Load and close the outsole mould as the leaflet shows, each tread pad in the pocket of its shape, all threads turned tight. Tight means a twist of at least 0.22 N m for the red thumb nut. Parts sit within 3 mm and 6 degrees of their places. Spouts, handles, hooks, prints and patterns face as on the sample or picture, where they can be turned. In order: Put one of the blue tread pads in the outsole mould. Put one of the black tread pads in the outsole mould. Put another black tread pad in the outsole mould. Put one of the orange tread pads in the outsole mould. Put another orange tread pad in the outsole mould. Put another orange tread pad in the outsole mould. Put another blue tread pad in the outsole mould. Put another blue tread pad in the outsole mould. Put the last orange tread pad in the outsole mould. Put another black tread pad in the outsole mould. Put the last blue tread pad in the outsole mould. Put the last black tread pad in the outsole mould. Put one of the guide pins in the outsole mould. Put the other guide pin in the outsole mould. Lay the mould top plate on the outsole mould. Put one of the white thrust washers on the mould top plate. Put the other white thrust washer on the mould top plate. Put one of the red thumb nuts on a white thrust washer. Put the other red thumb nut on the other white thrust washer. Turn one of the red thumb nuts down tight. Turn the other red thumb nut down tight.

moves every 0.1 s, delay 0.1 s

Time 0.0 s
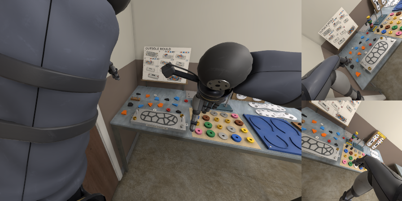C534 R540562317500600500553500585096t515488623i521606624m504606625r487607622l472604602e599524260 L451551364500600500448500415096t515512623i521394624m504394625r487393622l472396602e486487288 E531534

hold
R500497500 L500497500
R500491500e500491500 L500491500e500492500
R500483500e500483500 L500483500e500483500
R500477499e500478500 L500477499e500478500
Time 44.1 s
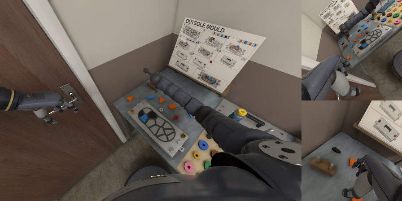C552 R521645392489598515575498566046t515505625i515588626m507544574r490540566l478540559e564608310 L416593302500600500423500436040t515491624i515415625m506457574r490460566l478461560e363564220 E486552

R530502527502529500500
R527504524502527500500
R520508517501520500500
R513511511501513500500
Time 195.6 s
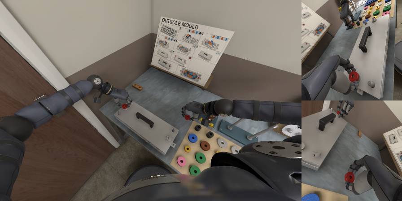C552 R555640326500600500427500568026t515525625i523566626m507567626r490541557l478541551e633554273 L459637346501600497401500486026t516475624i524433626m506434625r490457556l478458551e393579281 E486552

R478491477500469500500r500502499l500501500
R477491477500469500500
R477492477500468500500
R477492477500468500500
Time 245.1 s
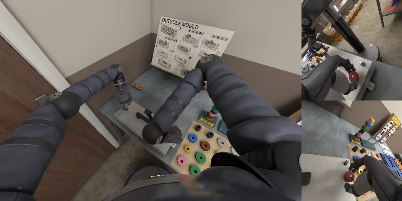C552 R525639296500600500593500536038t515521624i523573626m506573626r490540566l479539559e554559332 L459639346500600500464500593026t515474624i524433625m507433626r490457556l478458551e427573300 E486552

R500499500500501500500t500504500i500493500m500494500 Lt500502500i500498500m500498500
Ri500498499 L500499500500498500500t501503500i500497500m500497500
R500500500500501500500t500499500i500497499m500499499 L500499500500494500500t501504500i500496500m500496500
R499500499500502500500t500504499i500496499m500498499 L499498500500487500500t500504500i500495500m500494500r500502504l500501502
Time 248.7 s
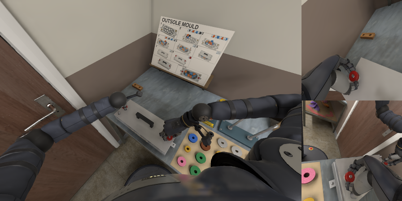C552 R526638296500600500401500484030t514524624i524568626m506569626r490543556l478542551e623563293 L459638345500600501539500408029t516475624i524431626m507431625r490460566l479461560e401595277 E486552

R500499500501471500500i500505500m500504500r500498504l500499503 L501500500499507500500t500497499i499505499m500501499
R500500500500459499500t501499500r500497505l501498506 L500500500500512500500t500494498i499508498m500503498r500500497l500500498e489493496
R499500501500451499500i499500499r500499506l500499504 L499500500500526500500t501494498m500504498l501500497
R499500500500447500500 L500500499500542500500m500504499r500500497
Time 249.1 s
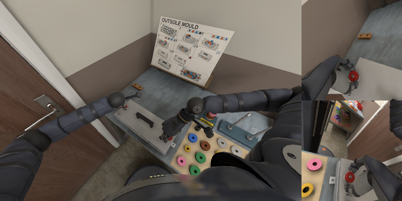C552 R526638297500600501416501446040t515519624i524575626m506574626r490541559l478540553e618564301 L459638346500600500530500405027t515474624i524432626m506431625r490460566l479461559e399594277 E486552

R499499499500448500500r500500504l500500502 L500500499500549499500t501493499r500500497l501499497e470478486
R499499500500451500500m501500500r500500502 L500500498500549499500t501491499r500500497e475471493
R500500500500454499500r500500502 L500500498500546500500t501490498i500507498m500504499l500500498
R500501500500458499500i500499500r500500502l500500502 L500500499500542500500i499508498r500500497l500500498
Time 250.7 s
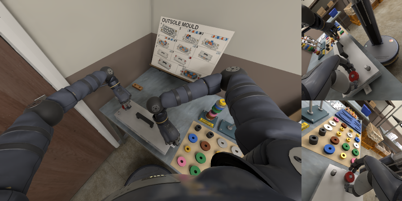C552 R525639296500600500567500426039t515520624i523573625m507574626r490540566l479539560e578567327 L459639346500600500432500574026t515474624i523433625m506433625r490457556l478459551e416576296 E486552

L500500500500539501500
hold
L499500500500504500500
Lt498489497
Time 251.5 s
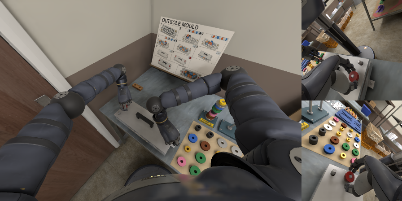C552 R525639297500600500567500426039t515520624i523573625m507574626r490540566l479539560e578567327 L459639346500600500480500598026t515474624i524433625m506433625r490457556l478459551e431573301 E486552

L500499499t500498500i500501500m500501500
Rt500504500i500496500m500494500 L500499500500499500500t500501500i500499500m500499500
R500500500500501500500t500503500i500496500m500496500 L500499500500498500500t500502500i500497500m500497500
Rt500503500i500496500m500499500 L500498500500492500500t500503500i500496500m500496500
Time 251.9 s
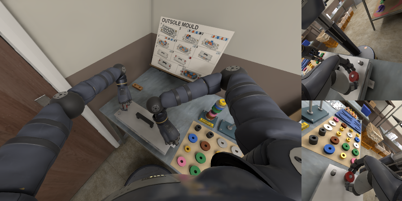C552 R525639297500600500567500426030t515524624i523569625m507568625r490540566l479539560e578567327 L459639346500600500479500598028t515475624i524431626m506432625r490457556l478459551e431573301 E486552

R500500500501503500500t500499500i500495500m500501500 L500498500500483500500t500504500i500496500m500496500e484499496
R500500500501511500500t501515496i499494498m499492497r500500498l500500499 L499499500500467500500i500496500r500501501l500500501
R500500500500521500500t503531489i498487496m499484494r500500497l500500497 L499500500500453500500m500498500r500502504l500501503
R499500500500526500500t503529490m499486495l501500497 L499500499500445500500r500501503e443510476
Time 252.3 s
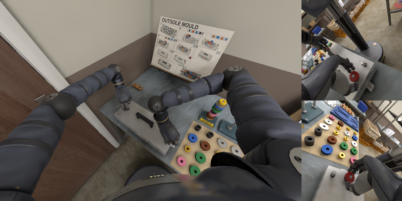C552 R525639297500600501558501419027t515525624i523567625m506567625r490540566l479539559e579567326 L459638346500600500446500584037t515479624i524427626m506427625r490458556l478459551e424574299 E486552

R499499500500528500500r500500497 L499499499500444500500t500501500r500501506l501502506
R500499499500531501500t504529489i498486496m499484494r500500497l501501497e527498488 L499499498501444499500l501500504
R500500499500533501500t504530488i498485495 L500500499501444499500r500500503
R500499499500531500500t504531488m500484493r500500497 L500499499500449499500r500500502l500500502e461498470
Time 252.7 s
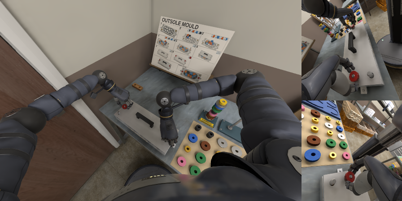C552 R525639297500600501518501402025t515527624i523567625m506567625r490540562l479539556e590568322 L459638346499600500402499518038t515480624i524426626m506427625r490459563l478460557e401577288 E486552

R500499499500529500500t503532487i498485495m500484493r500500497l500500498 L500499499500454499500r500500502
R500500500500527501500t504536484i498482494m500481492l500500498 L500500499501457500500
R500499500500525501500t505540481i497480493m499479491r500501497l500500498 L501500498501459499500r500500502l501500501
R500499500500524500500t506541480m499479490l500501498 L501500498500461499500e491510485
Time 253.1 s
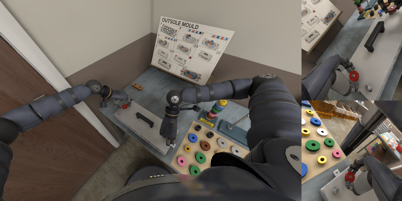C552 R525639297500600500475500403025t514527624i524566625m506567625r491540559l479540553e601567316 L459638345499600500412499452038t515480624i524426626m506427625r490459564l478461558e388575277 E486552

R500499500500525500500t508540481 L501500499500460499500r500501501l501500501e500531484
R499499500500528500500r499501499 L501503500500457500500e510547483
R499499500501527500500 L500502501501458500500e518549486
R500499500501516501500t512540481m499479490r499501499l500501499 L499501501501473500500
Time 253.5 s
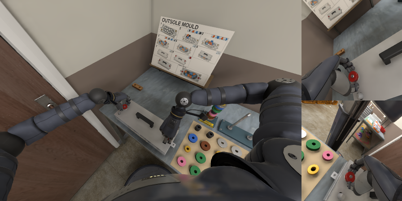C552 R526639297501600500441500420024t510528623i523566625m506566625r490541557l479541552e610567309 L459639345500600500455500411038t515480624i524426626m506427625r490460566l479461559e387586271 E486552

L498500501500489500500
R499499500500501500500t515540481r500501499
hold
hold
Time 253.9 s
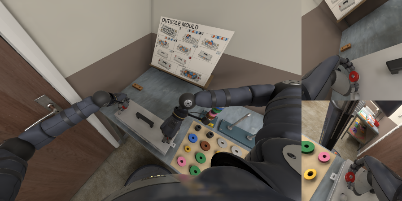C552 R526639296500600500434500425024t510528623i523565625m506566625r490542556l478542551e613566306 L459639345500600500470500405038t515480624i524426626m506427625r490460566l479461559e390593269 E486552

R500499500500512500500 L500500499t500496500i500506500m500504500
R500499500500524500500t514541480i497480492r500501500 L500500499500501500500
R500499499500528500500 Lt500496500i500506500m500504500
R500499499500527500500 L500500500500501500500t500496500i500506500m500504500
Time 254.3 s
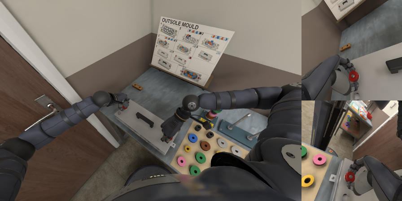C552 R526639297500600500419500441023t510528623i523565625m506566625r490543556l478542551e616566302 L459639345500600500469500405031t515477624i524431626m506430625r490460566l479461559e390593269 E486552

R500499500500517500500t516541480 Li500503500m500504500
R500499500500507500500 L499500500500504500500t500501500i500501499m500505500
Rt518541480e501496500 L500501499500519501500t501492498i499506498m500503499
L499501499499534501500t502474492i498514496m500510496r500500498l500500498
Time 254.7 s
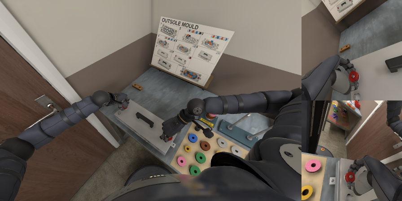C552 R525639296500600500409500458023t508528623i523565625m506566625r490543556l478542551e620565298 L459639346500600500464500407028t515476624i524432626m506433626r490460566l479461559e390593269 E486552

Rt519541479m499479490 L500500499500540500500t504461484i497522493m499517492r500500497
L500500499500539499500t505458480i497525491m499519491l501500497
L500500499500537499500t504460482r500500497
Rt519541479i497480492 L500500499500536500500t503468487i496521493m500515494r500500497l501499498
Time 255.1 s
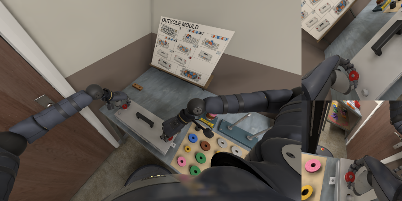C552 R526639296500600500409500458023t510528623i523565625m506566625r490543556l478542551e620564298 L459639346500600500424500435023t515472624i525433625m505434624r490460563l479461557e388587271 E486552

L501500499500536500500t503471489i495519494m500513495l500500498
L501500499500536500500t504466486i495521493m500515494r500500497l500500498
Rt519541478 L500500499500536500500t504462482i497524491m500517492l500500498
L500500499500536500500t503458479i497527489m501519491r500499497l500499498
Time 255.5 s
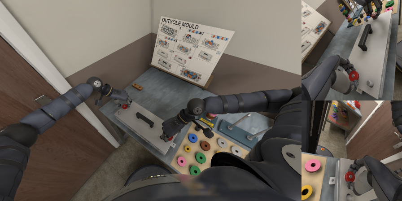C552 R526639296500600500409500458023t511528623i523565625m506566625r490543556l478542551e620564298 L459639346500600500401500489023t517472624i523433626m505435625r490460560l479460554e393586278 E486552

L500500498500529500500l500499498e520493519
L500500498500516500500t502459480i496527490r500499498l500499498
Li495526490r500499498l500499498
hold
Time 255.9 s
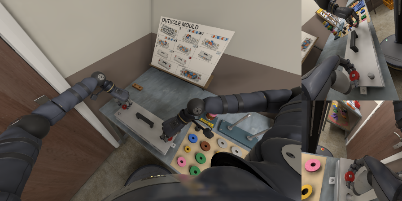C552 R525639296500600500409500458023t512528623i524566625m506566625r490543556l478542551e619564298 L459639346501600500402501522023t517472624i525434626m507435625r490459557l478459552e401584284 E486552

hold
R501499498500513500500 L500500497500512501500t501458479r500498499
R501499498501523500500 L500500497500523501500
R501499497500518500500 L500500497500528501500
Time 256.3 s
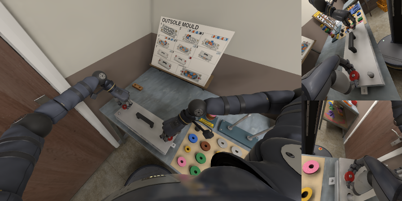C552 R526639297500600500405500468023t513528623i524566625m506565625r490543556l478542551e621564297 L459639346501600500405501533023t518472624i522433626m506435625r490458556l478458551e403583286 E486552

R501499497500508500500t518541479i497478491 L499500497500527501500
L499500497500518501500
Lt496458480m499517492
hold
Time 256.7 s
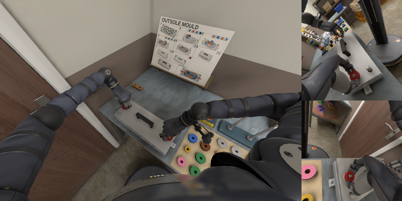C552 R525639296500600500403500477023t512528623i525566625m506565625r490543556l478542551e622564294 L459639346501600500419501559023t521473624i522433626m506436625r490457556l478458551e412581292 E486552

hold
Rt514532487i497483494m499484493 Lt496467487i499520493m501512494
R501499497500501500500t506511497i498494498m500494498 Lt498488497i501507498m501504498
Rt500499500i500501500m500501500 L499499498500500501500t501501500i500499500m501499500
R501498497500500500500t500498500i500502500m500502500 L498498498t500502500i500498500m500498500
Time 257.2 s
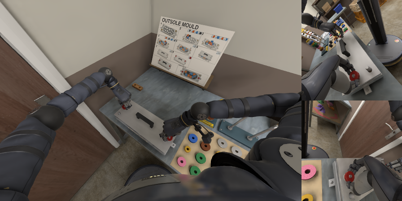C552 R525639296500600501403500477024t511527623i525566625m506566625r490543556l478542551e622564294 L459639346501600500419501559024t520473624i522432626m505436625r490457556l478458551e412581292 E486552

Rt501497500i500503500m500503500 L498493498t500503500i499497500m500496500
R500498499500499500500t502497500i500504500m500503500 L498488498t500503500i500496500m500496500
R500498499500494500500t503492500i500507500m500507499r500498503l500499504 L499485498501496500500t497511500i501489500m501487500r500502504l501501504
R500499500500487500500t503494501i499504501m500507500r500499503l500499503 L498485498500491500500t496518500i501482500m501480501l500501503
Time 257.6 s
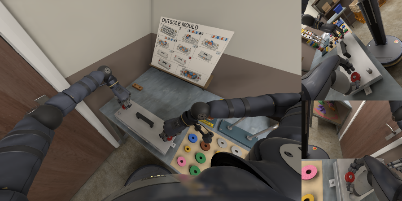C552 R526639296500600500403500477031t511524623i525570625m506570625r490543556l478542551e622564294 L459636346500600500419500559031t520477624i521429626m505432625r490457556l478458551e411580292 E486552

R500500501500473499500t502497500m500503500r500498506l501498506 L495479493500485500500t496515500i502487499m501484500r500502507l501502506e472493487
R499500501500460499500t501500501l500499503 L492471487500479500500t497508500r500500504l500501503
R498499500500454500500 L490461482500478500500r500500503l500500503
R499499500500453500500r500500502l500500502e467504533 L490455481500480500500r500500502l500500502
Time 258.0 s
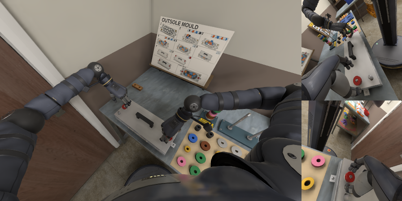C552 R526638296500600501424501436040t514519624i524574626m506574625r490541562l478540556e617564301 L456625341500600500407500537064t516493625i523414625m506414625r490459562l478460557e400578287 E486552

R500500500500453500500t501500500r500500502 L491462484500481500500
R500501500500453500500r500500502 L494475487499482499500r500500502
R499501501500453500500r500500502l501500502e459503529 L496488492499485499500r500500502l501500501
R499502501500456499500 L498496497500489500500
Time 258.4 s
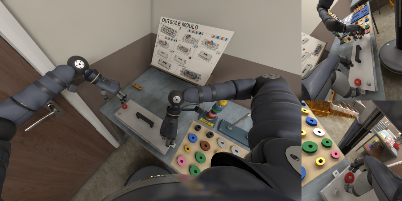C552 R525638296499600500483500401040t515519624i524574626m506574625r490541564l478540558e602567315 L453611335500600500401500510064t516493625i524414625m506414625r490459564l478461558e387573278 E486552

R499502501500473499500 L499500499500494500500r500501501
R500501500500490499500r500499501 Ll500500501
hold
hold
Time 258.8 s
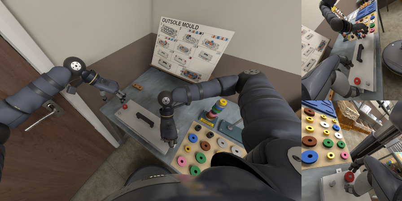C552 R525639297501600500517500401040t515519624i524574626m506574625r490540566l479539559e592567322 L453610335500600500400500503064t515493625i524414625m506414625r490460566l479461559e385573275 E486552

Rt500504500i500495500m500496500
R499500500500501500500t500505500i500494500
Ri500494499m500496500
R501500500500501501500t500504500i500494499m500496500 L500500500
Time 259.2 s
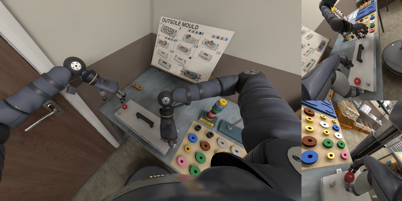C552 R525639297501600500516500401032t515523624i524569626m506571625r490540566l479539559e591567322 L453610335500600500400500503064t515493625i524414625m506414625r490460566l479461560e385573275 E486552

Rt500499500i500494500m500496500
R500500499500503500500i500501500m500496500
R500500500500512499500i500501500m500496500
R500500500500521500500m500495500
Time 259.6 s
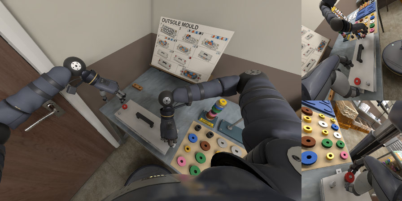C552 R525639297500600500512500401030t515522624i524567626m506567625r490540566l479539559e592568321 L453610335500600500400500503064t515493625i524414625m506414625r490460566l479461560e385573275 E486552

R500500500500526501500t501508499i499496499m500497499
R501500500501526500500t502522494i499488497m499491496r500500498l500500498e521495487
R500500501500516500500t503533488i498483495m499485493r500500497
R499500501500506500500t505533488i498484495m499483492l501500497
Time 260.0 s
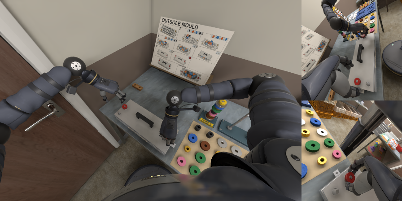C552 R525639297501600501477501403026t513525624i524565625m506567625r490540565l479540559e600567316 L453610335500600500400500503064t515493625i524414625m506414625r490460566l479461560e384573275 E486552

Rt507536486i497483494m499480491r500500497
Rt508539482i496481492m499478489r500500497l501500498
R499499500500502501500t508541481i496480492m499477489l500500498
R499500500500511501500r500500497l500500498
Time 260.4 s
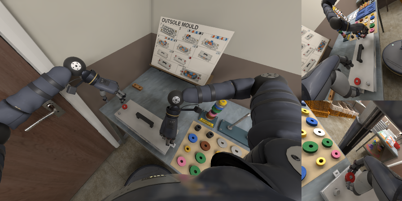C552 R526639296501600500475500403024t513526624i524564625m506567625r490540562l479540556e602566315 L453611335500600500400500503064t515493625i524414625m506414625r490460566l479461560e384573275 E486552

R499500500500520500500l500500498
R499499501501516500500
Rt514541480r500501498l500501498
hold
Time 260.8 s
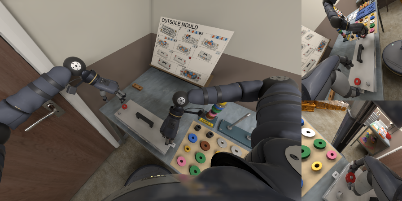C552 R526639296500600500456501410024t507527623i524563625m510567625r491540559l479540554e606566312 L453610335500600500400500503064t515493625i524414625m506414625r490460566l479461560e384573275 E486552

Rt517541480m495476488r500501498l500501498
Rt513532488i498485495m496481492
Rt504512498i499495499m500493498r500500501l500500501
Rt499499500i499500500m507503501
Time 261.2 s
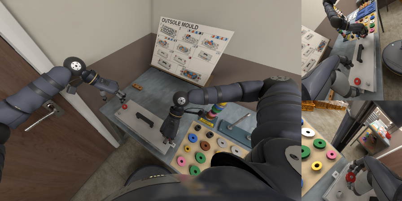C552 R526639296500600500456500410022t508527623i524564625m501565625r491541557l479541552e607566311 L453610335500600500400500503064t515493625i524414625m506414625r490460566l479461560e384573275 E486552

R499499500500500500500t499497500i499501500m504503501
R500498500t498497499i499502499m502504500
R500493500t499496499i499503499m502505499
R501488500t503489500i500512500m501512499r500500502l501499502
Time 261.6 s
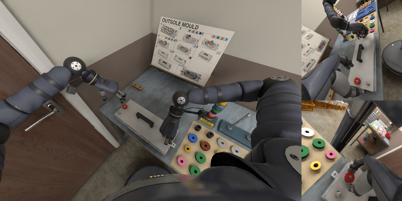C552 R525638297500600500456500410030t508524623i524567625m508570626r491540559l478541553e607566311 L453611335500600500400500503064t515493625i524414625m506414625r490460566l479461560e385573275 E486552

R501486499500497500500t505483501i499522500m499518500r500500504l501498503
R503485498500492500500t505486501i500517500m498514500r500499504
R508479497500484500500t504492501i500509500l500499503
R515471495500479500500m498501500r499500502
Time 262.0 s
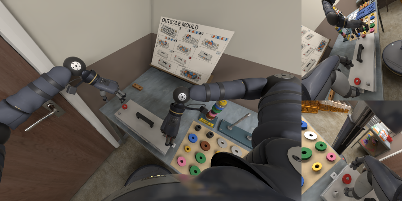C552 R527632296500600501464501407064t513508624i524587625m508586625r491540563l479539556e607564311 L453611335500600500400500503064t515493625i524414625m506414625r490460566l479461560e385573275 E486552

R518461493500479499500m499500500r499500502l500500502
R518455492500480499500e503478500
R517463493500481499500r500500502l500500502
R514476495499482499500
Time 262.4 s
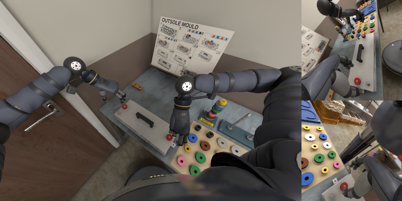C552 R533617294500600501490501400066t514507625i524587625m507587625r490540564l479539558e608557311 L453610335500600500400500503064t515493625i524414625m506414625r490460566l479461560e384573275 E486552

R509488497499485499500
R504496499500489500500
R501499500500494500500
hold
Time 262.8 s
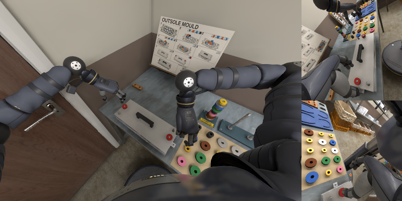C552 R537610292500600501514501401066t515507625i524587625m507587625r490540566l478539560e607554312 L453610335500600500400500503064t515493625i524414625m506414625r490460566l479461560e385573275 E486552

hold
hold
hold
hold
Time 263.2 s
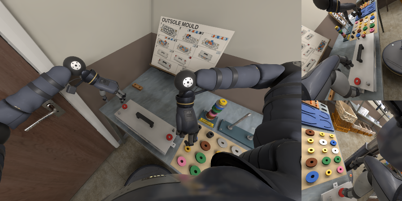C552 R537610292500600501514501401066t515507625i524587625m507587625r490540566l478539560e607554313 L453610335500600500400500503064t515493625i524414625m506414625r490460566l479461560e385573275 E486552

hold
hold
hold
hold
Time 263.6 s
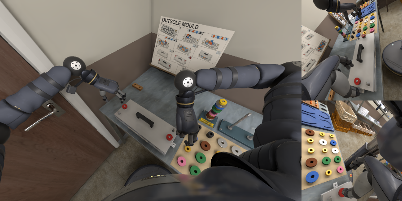C552 R537610292500600501514501401066t515507625i524587625m507587625r490540566l478539560e607554313 L453610335500600500400500503064t515493625i524414625m506414625r490460566l479461560e385573275 E486552

done
